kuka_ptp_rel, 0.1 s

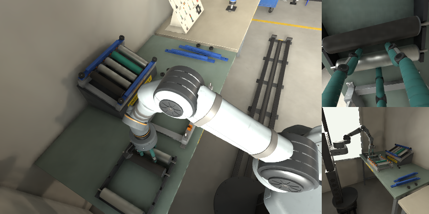R joints -42 39 56 94 -9 36 54, 582 125 38, 0 0 -100, 87 50 0, 65. Torso joints 866. Base. Camera 329 341 799, 35 -49 -80, -88 -47 -10

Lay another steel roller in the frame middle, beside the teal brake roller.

PTP_REL {A1 -0.10, A2 0.08, A3 -0.03, A4 0.16, A5 0.02, A6 -0.15, A7 0.08}
GRIP(48.5)
